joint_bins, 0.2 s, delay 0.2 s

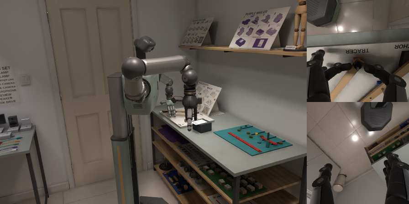R joints 162 61 -142 130 -84 32 55, 379 -346 351, 0 -1 -100, 0 100 -1, 126, tips 0 -75 145, 23 74 147, 0 74 147, -23 74 147. L joints 73 117 -112 90 -53 10 -2, 118 707 40, 1 -3 -100, -40 92 -4, 26, tips 0 23 128, 23 -85 142, 0 -21 130, -23 -86 142. Torso joints 771. Base. Camera 456 -1536 800, -21 94 -27, 98 20 -5

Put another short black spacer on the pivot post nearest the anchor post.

128 128 128 128 128 128 128 255 128 128 128 128 128 128 128 128 128 128 128 128 127 129 131 129 126 128 128 63 128 128 128 128 127 127 128 129 128 128 127 127 128 128 128 128
